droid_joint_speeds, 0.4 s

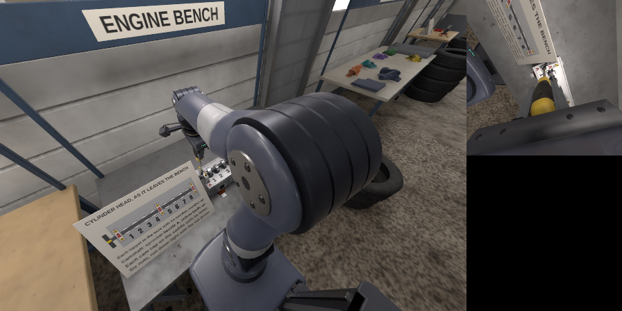R joints 10 1 101 0 69 -95, 389 -56 353, 16 -3 -99, 98 -7 16, 29. Torso joints 574. Base. Head -40 48. Camera 0 102 778, 51 -43 -74, -65 -76 0

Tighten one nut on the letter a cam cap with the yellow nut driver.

[0.01, 0.03, -0.10, -0.04, 0.15, -1.40, 1.00, 0.000, 0.000, 0.000, 0.000, 0.00, 0.00]
